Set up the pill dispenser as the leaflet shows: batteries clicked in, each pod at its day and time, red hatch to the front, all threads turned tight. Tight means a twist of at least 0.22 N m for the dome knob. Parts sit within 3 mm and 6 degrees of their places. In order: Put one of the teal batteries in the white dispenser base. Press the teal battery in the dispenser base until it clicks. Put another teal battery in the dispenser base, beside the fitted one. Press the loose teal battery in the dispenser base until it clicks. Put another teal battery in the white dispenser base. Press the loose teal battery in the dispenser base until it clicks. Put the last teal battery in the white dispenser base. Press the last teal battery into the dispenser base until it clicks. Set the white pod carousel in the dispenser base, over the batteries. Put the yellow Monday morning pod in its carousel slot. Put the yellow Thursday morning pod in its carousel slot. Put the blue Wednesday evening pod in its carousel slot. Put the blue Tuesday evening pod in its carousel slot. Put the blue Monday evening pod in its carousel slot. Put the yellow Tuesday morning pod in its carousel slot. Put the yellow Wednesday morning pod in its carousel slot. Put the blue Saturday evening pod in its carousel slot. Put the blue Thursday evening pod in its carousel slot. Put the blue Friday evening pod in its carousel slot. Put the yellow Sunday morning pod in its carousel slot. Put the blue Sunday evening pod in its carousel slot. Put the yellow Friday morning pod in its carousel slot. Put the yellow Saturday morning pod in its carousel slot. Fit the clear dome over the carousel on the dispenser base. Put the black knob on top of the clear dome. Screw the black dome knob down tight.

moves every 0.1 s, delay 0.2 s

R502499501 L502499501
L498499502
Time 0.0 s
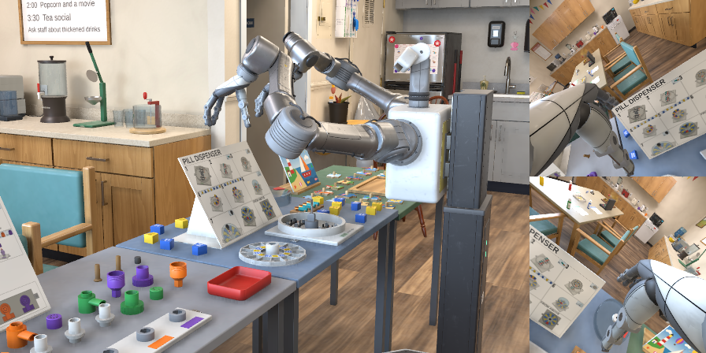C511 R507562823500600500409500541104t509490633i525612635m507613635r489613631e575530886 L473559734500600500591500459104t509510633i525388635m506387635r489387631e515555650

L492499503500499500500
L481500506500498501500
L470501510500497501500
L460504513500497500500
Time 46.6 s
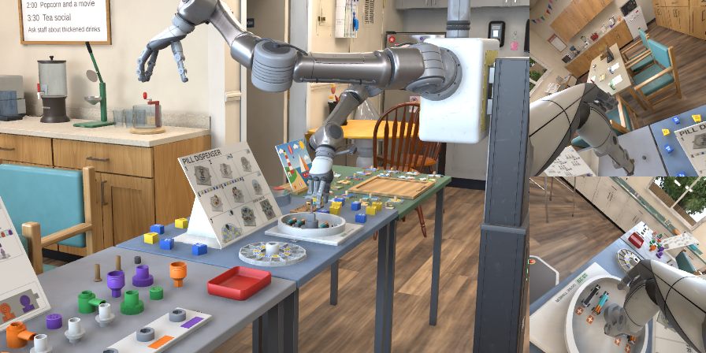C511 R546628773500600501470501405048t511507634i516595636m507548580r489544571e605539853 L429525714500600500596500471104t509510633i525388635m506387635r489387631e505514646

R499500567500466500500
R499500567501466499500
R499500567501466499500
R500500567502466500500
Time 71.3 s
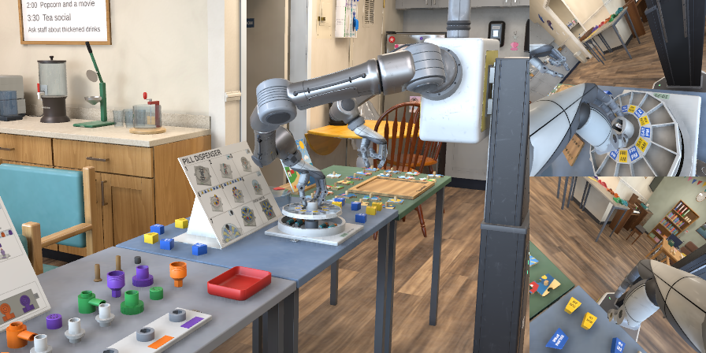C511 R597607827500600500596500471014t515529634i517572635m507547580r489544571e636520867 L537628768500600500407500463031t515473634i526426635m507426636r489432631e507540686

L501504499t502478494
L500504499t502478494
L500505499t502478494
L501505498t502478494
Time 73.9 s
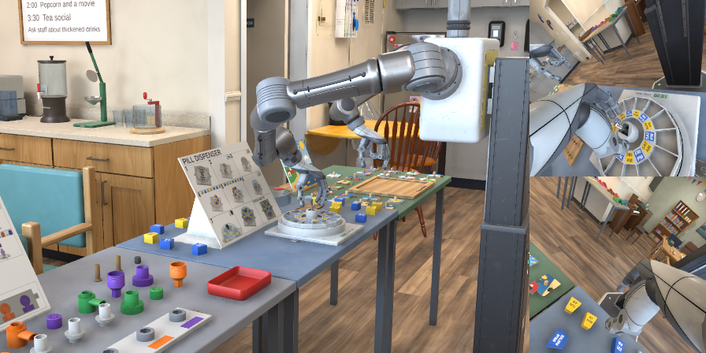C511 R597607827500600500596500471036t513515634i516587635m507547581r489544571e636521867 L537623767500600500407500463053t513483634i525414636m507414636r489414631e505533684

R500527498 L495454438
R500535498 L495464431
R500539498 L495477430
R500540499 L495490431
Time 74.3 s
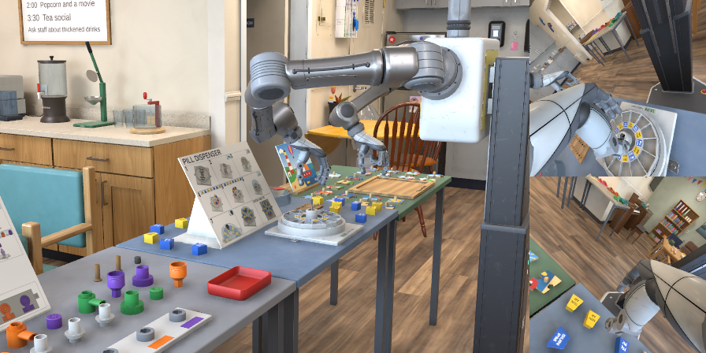C511 R597615827501600500596499471036t513515634i516587635m507547581r489544571e634525866 L536605750499600501407499463053t513484634i525414636m507414636r489414631e502521666

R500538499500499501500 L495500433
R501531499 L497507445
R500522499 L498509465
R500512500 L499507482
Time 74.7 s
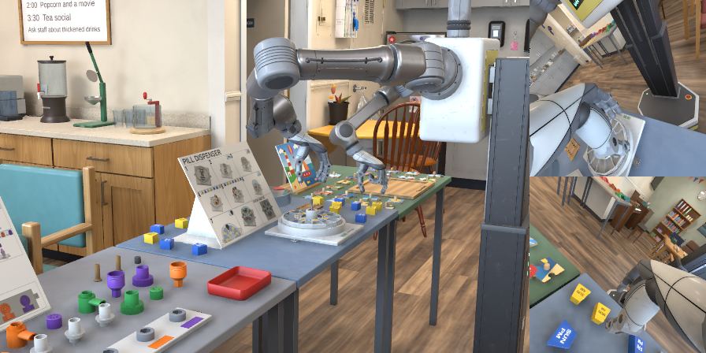C511 R597632826501600499596499471036t513515634i516587635m507547581r489544571e631536864 L533599721499600501407499463053t513484634i525414636m507414636r489414631e507514638

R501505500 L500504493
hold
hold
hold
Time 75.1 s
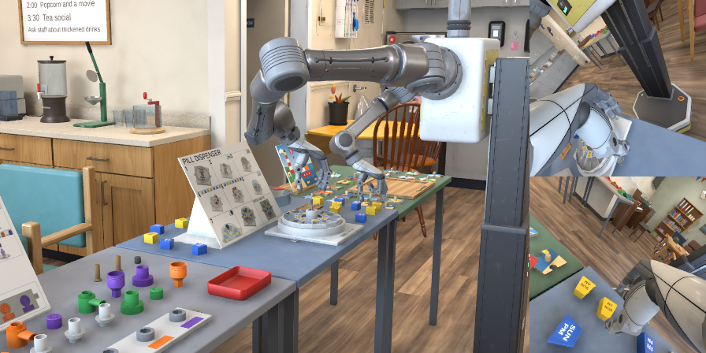C511 R596638826500600500596500472036t513515634i516587635m507547581r489544571e630540863 L532602711500600500407500463053t513484634i525414636m507414636r489414631e510514630

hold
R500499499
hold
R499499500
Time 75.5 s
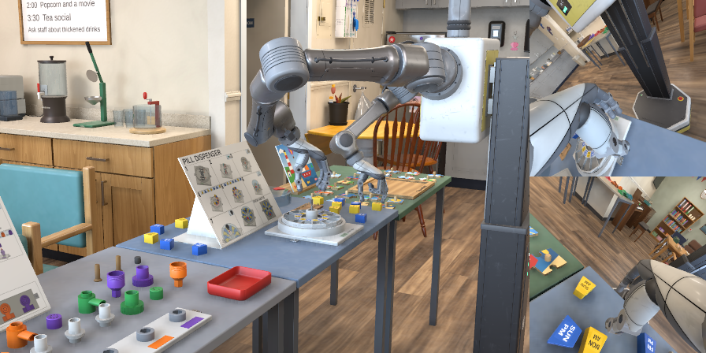C511 R597638826500600500596500472036t513515634i516587635m507547581r489544571e630540863 L532602711500600500407500463053t513484634i525414636m507414636r489414631e510514630

R497498501501500500500
R492497502
R487497503
R484499504500501500500
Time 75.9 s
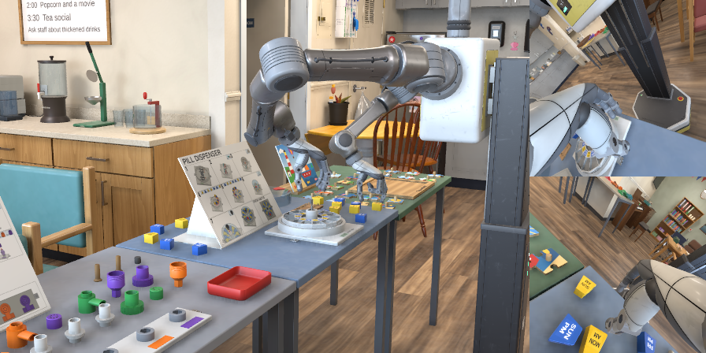C511 R596638826500600500596500472036t513515634i516587635m507547581r489544571e629540863 L532602711500600500407500463053t513484634i525414636m507414636r489414631e510514630

R485500505
R490501503
R496501501
R499500500
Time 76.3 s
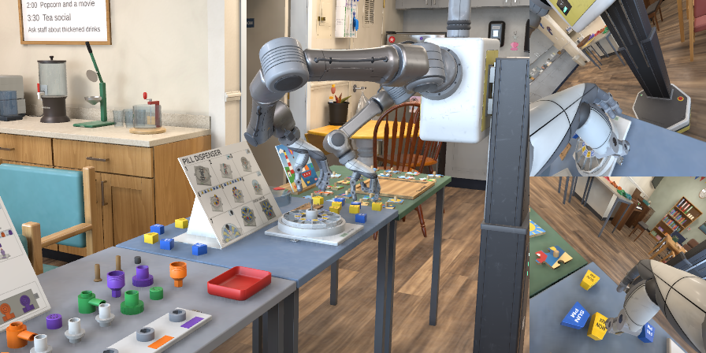C511 R589638828501600500596499471036t513515634i516587635m507547581r489544571e625541861 L532602711500600500407500463053t513484634i525414636m507414636r489414631e510514630

hold
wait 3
R500499500
R499499501500500501500
R495498502
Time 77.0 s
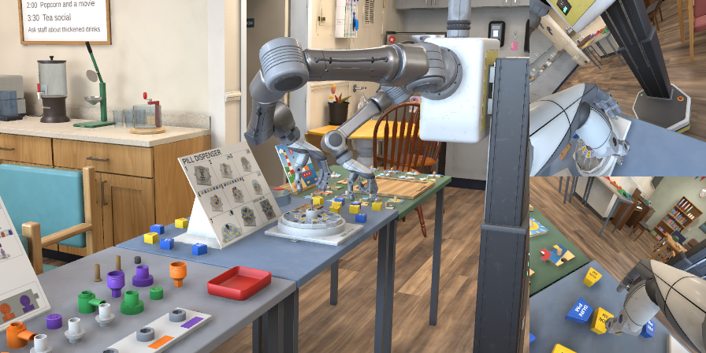C511 R588638829500600500596500471036t513515634i516587635m507547581r489544571e624541861 L532602711500600500407500463053t513484634i525414636m507414636r489414631e510514630

R491498503
R489499503
R490500503
R493501502
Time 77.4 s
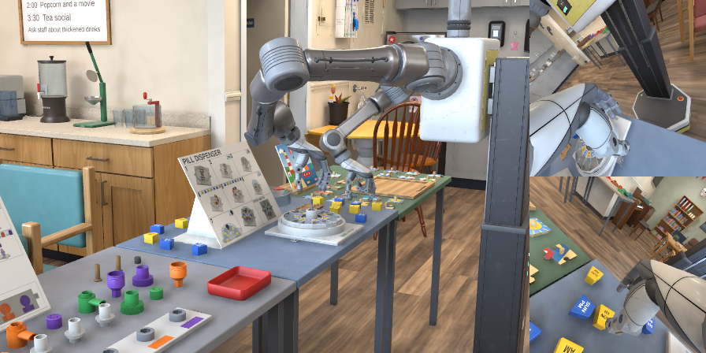C511 R585638830500600500596501471036t513515634i516587635m507547581r489544571e623541861 L532602711500600500407500463053t513484634i525414636m507414636r489414631e510514630

R496501501
hold
hold
hold
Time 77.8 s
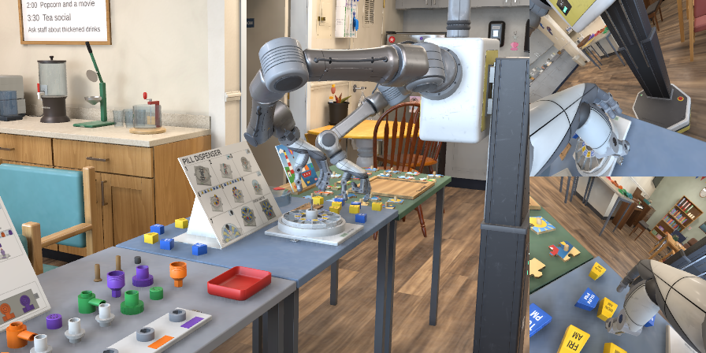C511 R582639831500600500596500471036t513515634i516587635m507547581r489544571e621542859 L532602711500600500407500463053t513484634i525414636m507414636r489414631e510514630

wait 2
R501505500499499500500t501503500i500496500
R501511500t501507500i500493500
R502514499t502510500i500490500
R502514499t502510500i500489500
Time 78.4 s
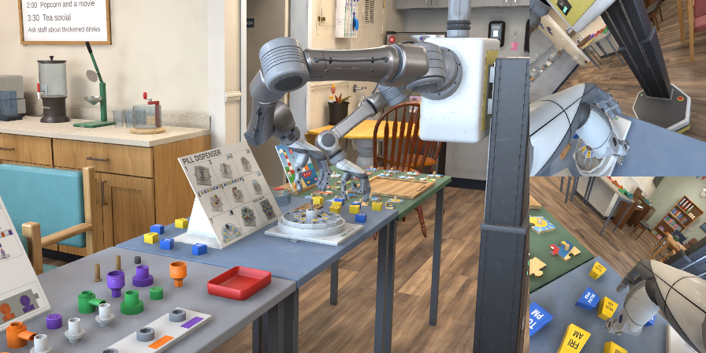C511 R582639831500600500596500471035t513515634i516586635m507547581r489544571e621542859 L532602711500600500407500463053t513484634i525414636m507414636r489414631e510514630

R501510499t501508500i500495500
R501505500t501506500i500495500
R501502500t499498500i500498500
Rt500502499i501492498m500500498r500500499
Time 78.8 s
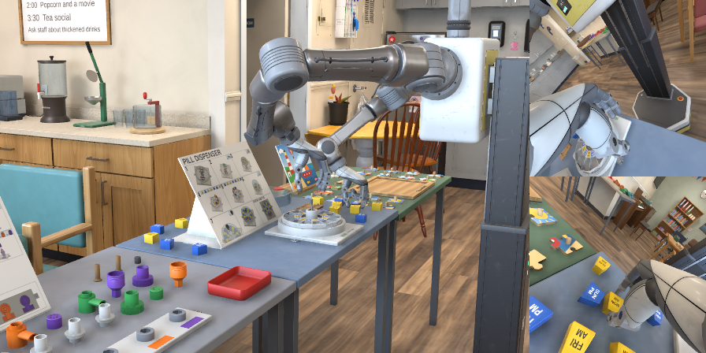C511 R582645831500600499596500472019t515527634i516575636m507547581r489544571e620546858 L532602711500600500407500463053t513484634i525414636m507414636r489414631e510514630

Rt500507498i501488497m500500496r500500497
Rt500511497i501489497
Rt501512498i501490498m500500497r500500497
R501498500t501512498m500500497r500500497
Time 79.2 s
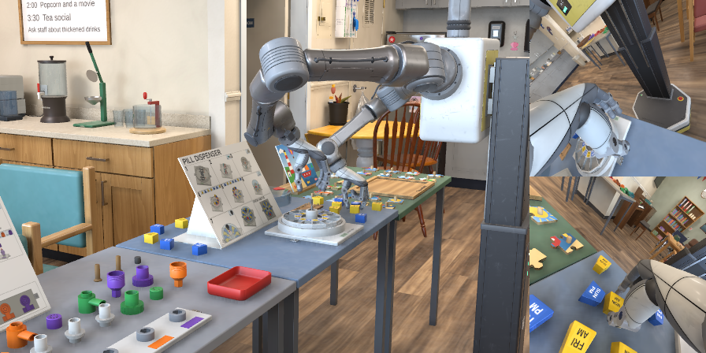C511 R582646831500600499596500472018t514525634i517572635m507548579r489544570e619546858 L532602711500600500407500463053t513484634i525414636m507414636r489414631e510514630

R501491500t501512498m500500497r500500497
R501482500t500511498i501489498m500500497r500500497
R500472499t500511497m500500497r500501497e498482505
R499464496t500510498m500500497r500501497
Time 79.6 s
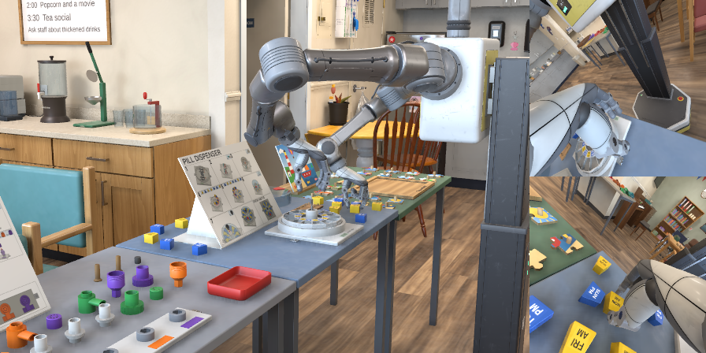C511 R582645831500600499596500472017t515527634i516573635m507548575r489544566e620545858 L532602711500600500407500463053t513484634i525414636m507414636r489414631e510514630

R496462486500501499500t501511498i502488497m500500497r500501497
R491466474500502499500t500511498m500500497
R485477458500504499500t501511498m500500497r500501498
R480487446500505499500t500511497m500501498
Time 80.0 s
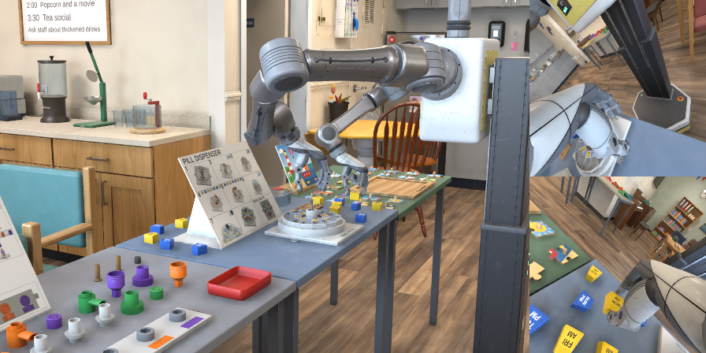C511 R581631828499600500596501471017t515526634i516573636m507548571r489545562e620537861 L532602711500600500407500463053t513484634i525414636m507414636r489414631e510514630

R478495440499505500500t500511497i501489497r499502499
R477498439499505500500t500511497
R478499439499505500500t500511498
R478499439500505501500t501512498
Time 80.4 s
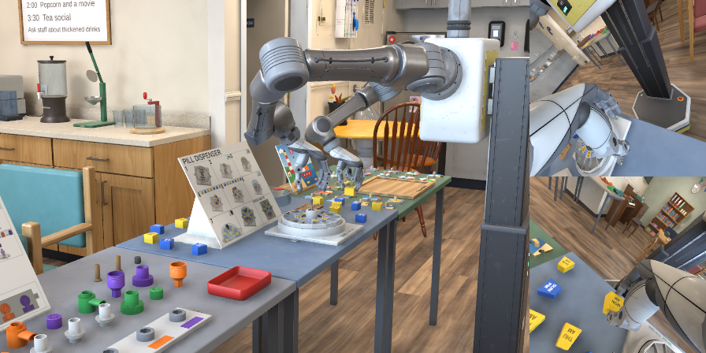C511 R573625808500600500594500465018t515526634i517572635m507548568r489546560e610539855 L532602711500600500407500463053t513484634i525414636m507414636r489414631e510514630

R478499439500506501500t501512498
R479500440499506500500t501512497
R480504443499505500500t501512497
R482507449499504501500t501512497
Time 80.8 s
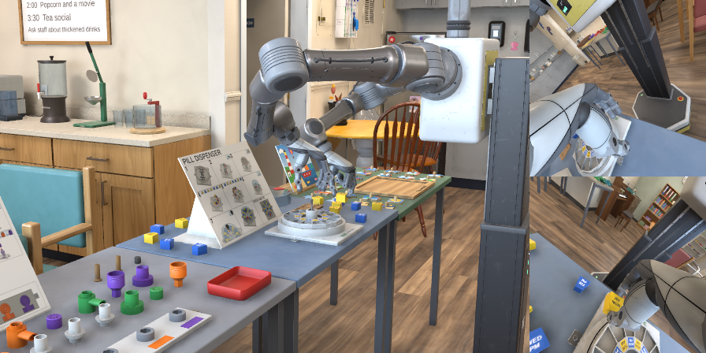C511 R562624779501600501590500457018t515526634i516572635m507549568r488547560e590547839 L532602711500600500407500463053t513484634i525414636m507414636r489414631e510514630

R487508464499503501500t500511498
R493507480499502501500t500511498
R499504493t500511498
Rt500512497
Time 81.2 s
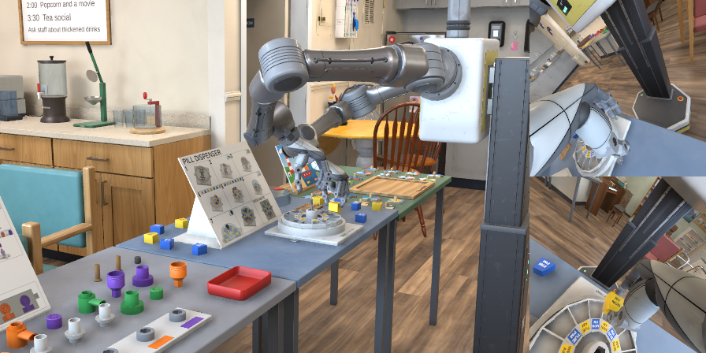C511 R554627760501600500588499452018t515526634i516572635m507549568r488547560e582552828 L532603711500600500407500463053t513484634i525414636m507414636r489414631e510514630

R501500501t500512497
R501500500500500501500t500512497
Rt500511497
R501499501t500511498
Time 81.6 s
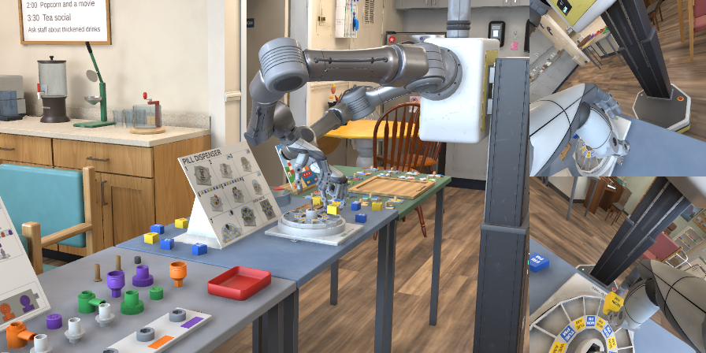C511 R554628759501600500588499452018t515526634i516572635m507549568r488547560e582552827 L532602711500600500407500463053t513484634i525414636m507414636r489414631e510514630

Rt500511498
Rt500511498
Rt500512497
Rt500512497
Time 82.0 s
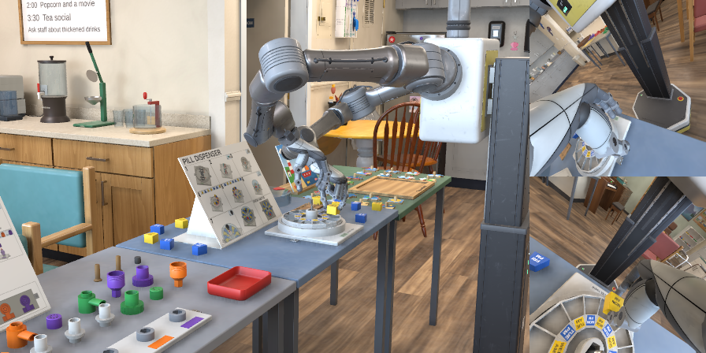C511 R554628759500600500588500452018t515526634i516572635m507549568r488547560e582552828 L532603711500600500407500463053t513484634i525414636m507414636r489414631e510514630

Rt500512497
Rt500511498
Rt500511498
Rt500511498
Rt500512497
Rt500512497
Rt500512497
Rt500511498
R501500501500501500500t500511498
R501501500500502500500t500511498
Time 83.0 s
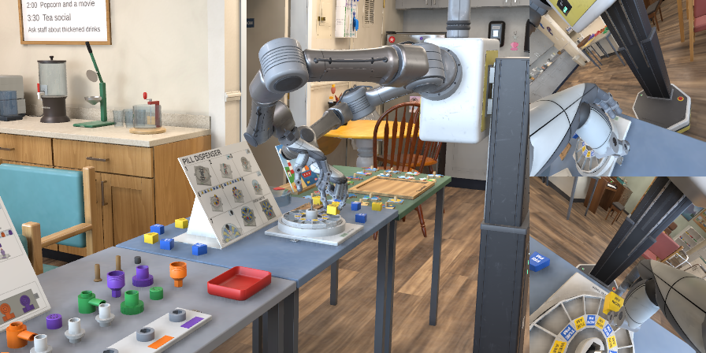C511 R554628759500600500588500452018t515526634i516572635m507549568r488547560e582552828 L532602711500600500407500463053t513484634i525414636m507414636r489414631e510514630

R501505500500502500500t500512497
R502509500t500512497
R502511500t500512497
R502511500t499511498
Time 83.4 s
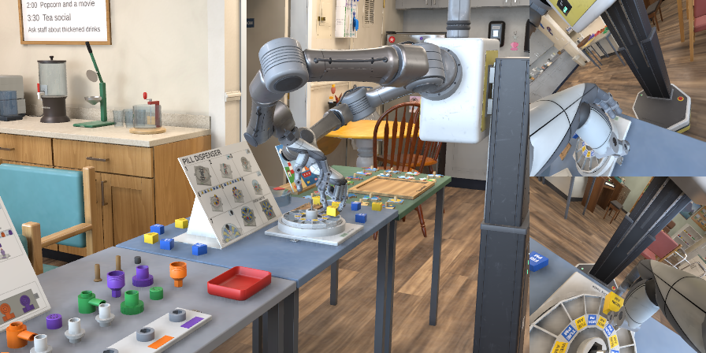C511 R554630759500600500587500450018t515526634i516572635m507549568r488547560e582553828 L532602711500600500407500463053t513484634i525414636m507414636r489414631e510514630

R501510500t499511498
R501507501t499511498
R501503501t499512497
R501501501500501501500t499512497
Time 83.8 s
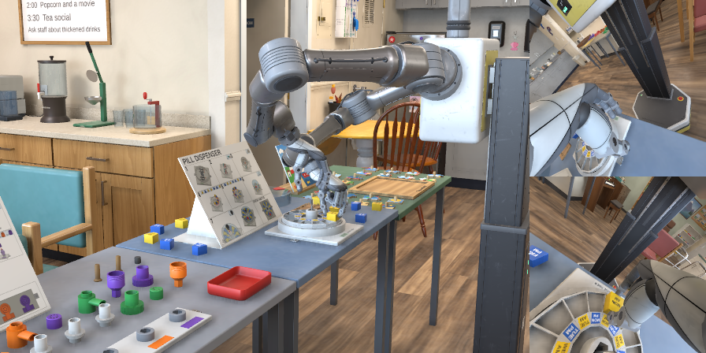C511 R554635759500600500587499450018t515526634i516572635m507549568r488547560e583556826 L532602711500600500407500463053t513484634i525414636m507414636r489414631e510514630

Rt499512497
R502499500t499511497
Rt499511498
Rt499511498
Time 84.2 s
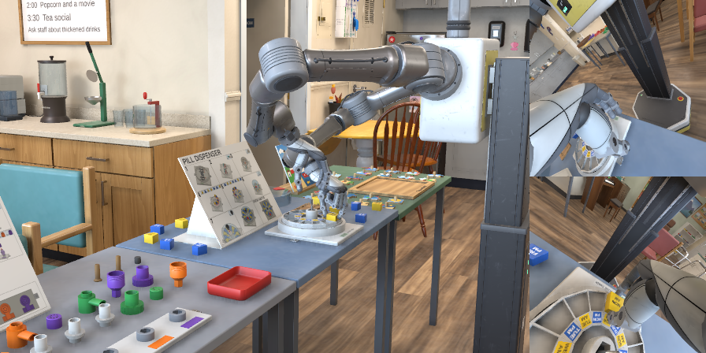C511 R554635759500600500586500449018t515526634i516572635m507549568r488547560e583556826 L532602711500600500407500463053t513484634i525414636m507414636r489414631e510514630

Rt499511498
Rt499512497
Rt499512497
Rt500506499i501495499
Rt500499500i500499500
R501499500500500499500i500501500
Rt500499500
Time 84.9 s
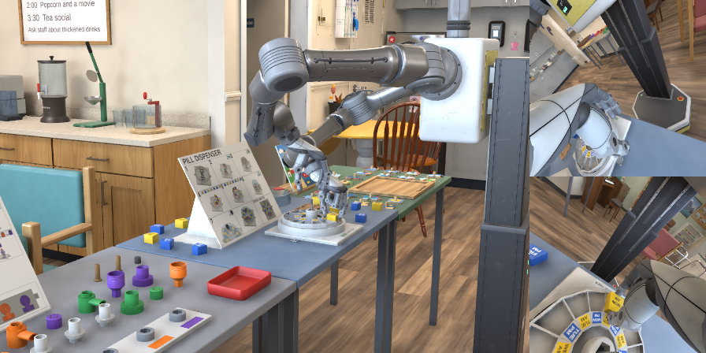C511 R554635759500600500586500449019t514525634i516573635m507549568r488547560e583556826 L532602711500600500407500463053t513484634i525414636m507414636r489414631e510514630

Ri500501500
R501498501t500499500i500501500
R501496501t499495500i500505500m500500501
R501492501t499492500i500510500m500499506r500498505
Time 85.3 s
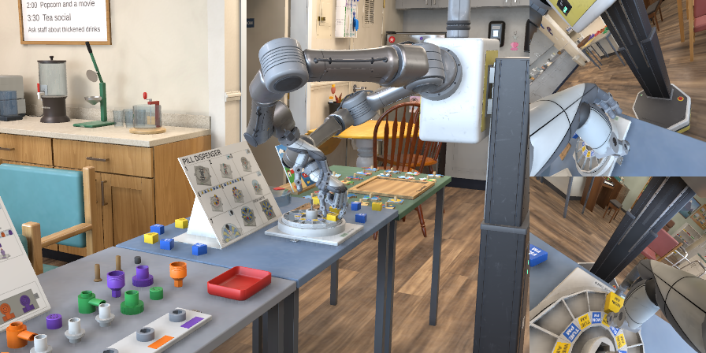C511 R554635759501600500586499449021t514524634i516574635m507549568r488547560e583556826 L532603711500600500407500463053t513484634i525414636m507414636r489414631e510514630

R502489501t498491500i500511500m500498508r500499505
R502488501t499494500m500498508r500499506
R503490509500499500500t499498500m500500506r501499506
R504494524500497500500
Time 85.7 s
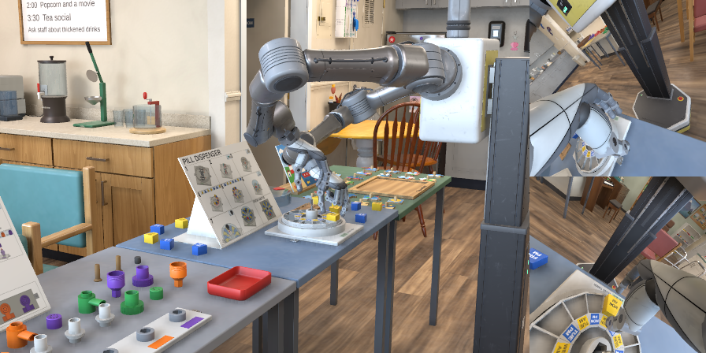C511 R554631759501600500586500449035t513515634i516585636m507547576r488546565e583554827 L532602711500600500407500463053t513484634i525414636m507414636r489414631e510514630

R506498541500496500500m499501503r501498504
R508500555500495500500r500499502
R510500564500494500500
R510500566500494500500
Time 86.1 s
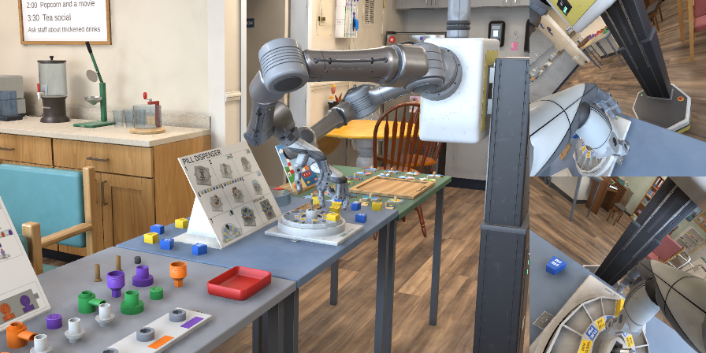C511 R556630775500600500589500454036t513515634i516586635m506547580r490544571e589550836 L532603711500600500407500463053t513484634i525414636m507414636r489414631e510514630

R510500566501494500500
R510500566501493500500
R509504564501493500500
R508512561501494500500
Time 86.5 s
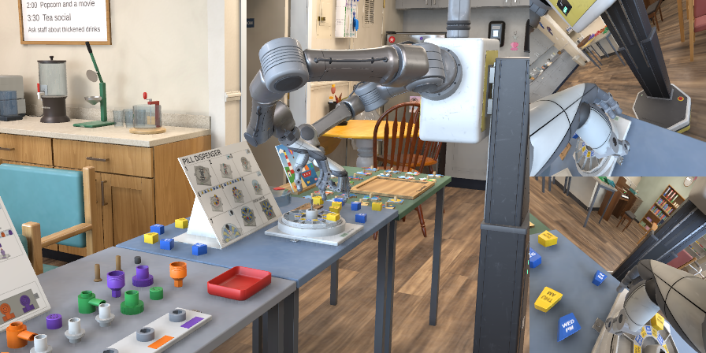C511 R560630800500600500592500461036t513515634i516586635m506547580r489544571e597546845 L532602711500600500407500463053t513484634i525414636m507414636r489414631e510514630

R507517549501495500500
R505518531
R503514515501499500500
R501506505501499500500
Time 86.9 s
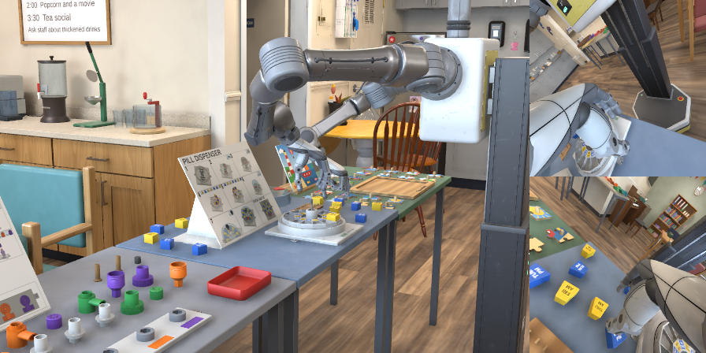C511 R563637824500600499595500469036t513515634i516586635m506547580r489544571e605544851 L532602711500600500407500463053t513484634i525414636m507414636r489414631e510514630

hold
hold
hold
hold
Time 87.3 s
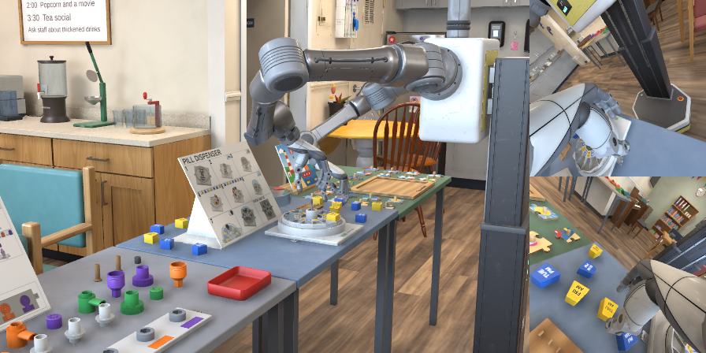C511 R563638825501600500595500470036t513515634i516586635m506547580r489544571e605545851 L532602711500600500407500463053t513484634i525414636m507414636r489414631e510514630

hold
hold
R500499499
hold
R501499499
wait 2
R502505500i500498500
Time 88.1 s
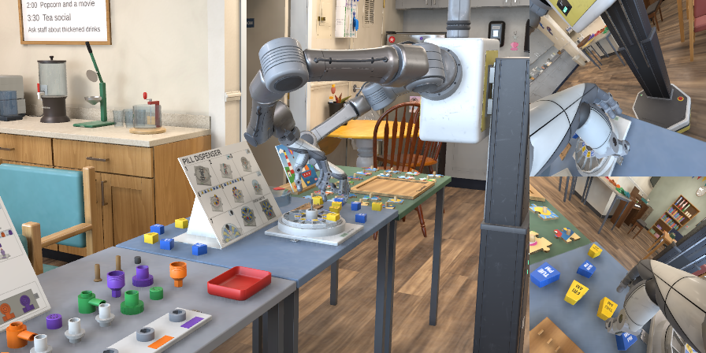C511 R563638825500600500595500470036t513515634i516586635m506547580r489544571e605545851 L532602711500600500407500463053t513484634i525414636m507414636r489414631e510514630

R502512500t500504500i500495500
R502515499t501507500i500491500
R501514499500500501500t502510500i500489500
R501511500t501509500i500489500
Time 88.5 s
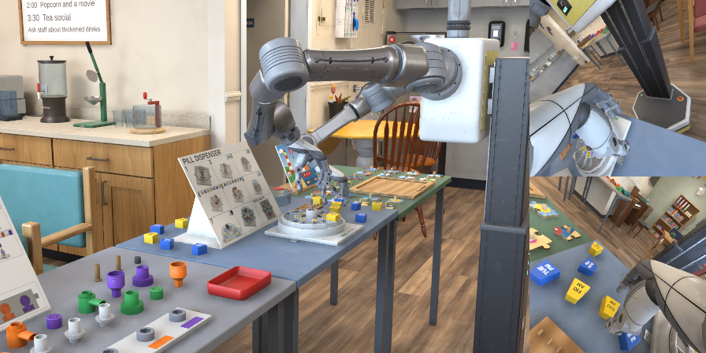C511 R563643825501600500595499470030t513518634i516582636m506547580r489544571e604548850 L532602711500600500407500463053t513484634i525414636m507414636r489414631e510514630

R501506500t501509500i500495500
R501502500t500498500
Rt500502499i501494498m500500499r500500499
Rt500506498i501488497m500500496r500500497
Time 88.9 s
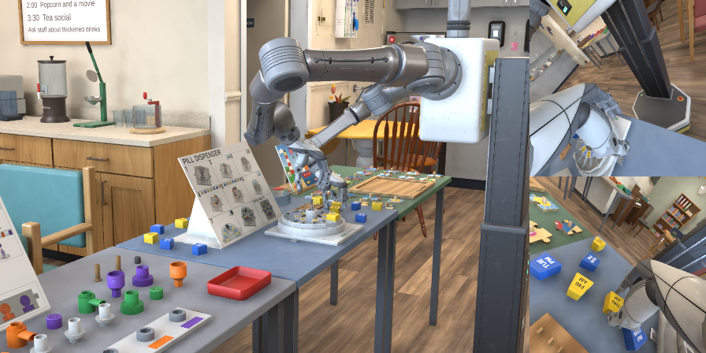C511 R563646825500600500595500470019t514526634i516574636m506547580r489544571e604550849 L532602711500600500407500463053t513484634i525414636m507414636r489414631e510514630

Rt500510498i501488497
Rt501511498m500500497r500500497
R501498499t501512498i501490498m500500497r500500497
R501491500t501512498m500500497r500500497
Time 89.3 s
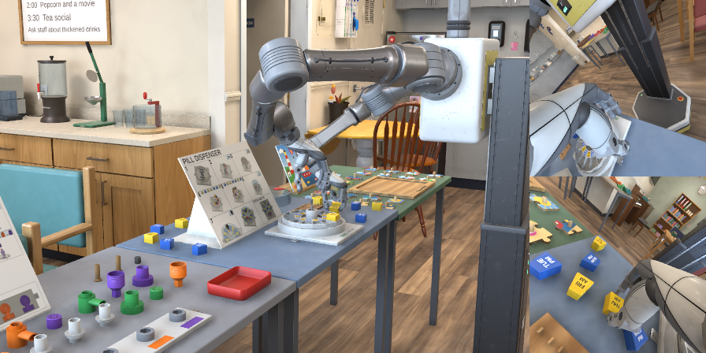C511 R563646825500600500595500470018t514524634i517571635m506547576r489544568e604550849 L532602711500600500407500463053t513484634i525414636m507414636r489414631e510514630

R501482500t501512498m500500497r500500497
R500471498500497500500t501511498m500500497r500501497
R497464494500491500500t501511498i502489497m500500497r500501497
R490462486500478500500t501511498m500500497r500501497
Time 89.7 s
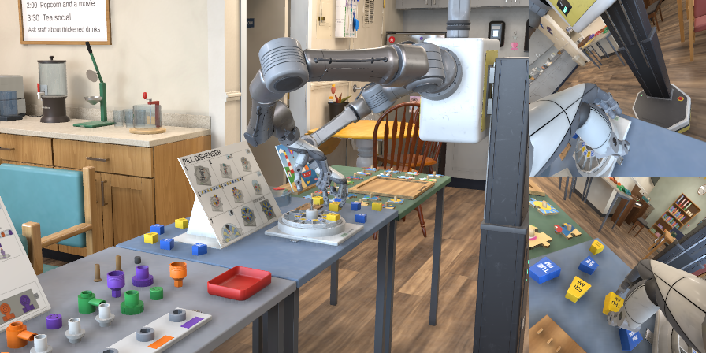C511 R563639825499600500596501471018t514525634i516571635m507548573r489544564e605545851 L532602711500600500407500463053t513484634i525414636m507414636r489414631e510514630

R483466479500466499500t501511498m500500497
R478476474500458499500t501511497i501489497m500501497r500501498e459479476
R477487472500454499500t501511497
R477495472500453499500t501511497r500502499
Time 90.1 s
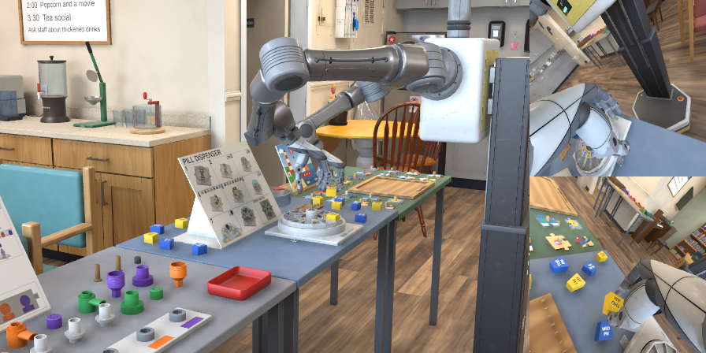C511 R556626817499600500599501516018t514525634i517571635m507548569r489545561e594535847 L532602711500600500407500463053t513484634i525414636m507414636r489414631e510514630

R477498472501452500500t500511498
R477499472501452500500t500511498
R478499472500453500500t500511498
R478499472500453500500t501512498
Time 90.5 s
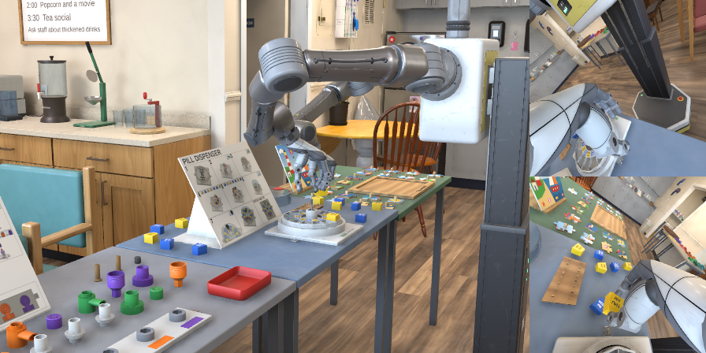C511 R546625805500600500565500576019t514525634i516571635m507549568r489547560e580530834 L532602711500600500407500463053t513484634i525414636m507414636r489414631e510514630

R477499472500452501500t501512498
R477499472500453501500t500512498
R478500472500453501500t500511498
R479503474500455501500t500511498
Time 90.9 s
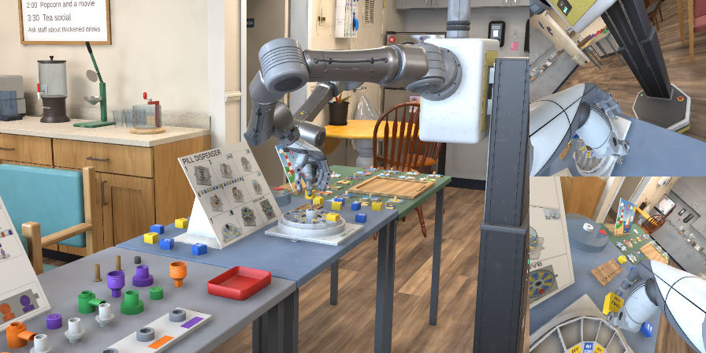C511 R537624795501600500510500600018t514525634i516571635m507549568r489547560e573525827 L532603711500600500407500463053t513484634i525414636m507414636r489414631e510514630

R481506477499459501500t500512498
R488508483499471501500t500512498
R493507491500484501500t500512498
R498505497t500512497
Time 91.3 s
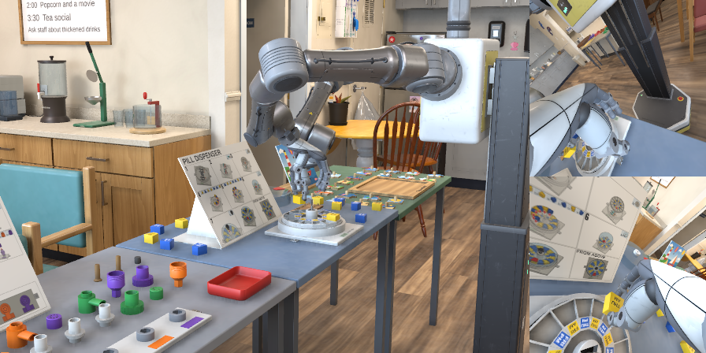C511 R528626784501600500450500586019t514525634i516571635m507549568r489547560e569520821 L532602711500600500407500463053t513484634i525414636m507414636r489414631e510514630

R500501499499498500500t500512497
Rt500512497
Rt500511498
Rt500511498
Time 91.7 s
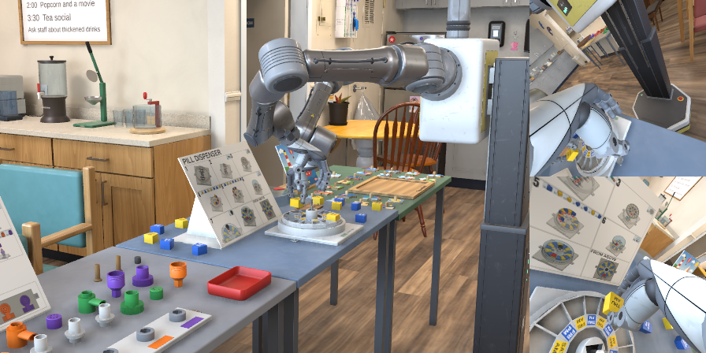C511 R526628783501600500442500581018t514525634i516571635m507549568r489547560e568520820 L532602711500600500407500463053t513484634i525414636m507414636r489414631e510514630

Rt500511498
Rt500512498
Rt500512498
Rt500512497
Rt500512497
Rt500512497
Rt500511498
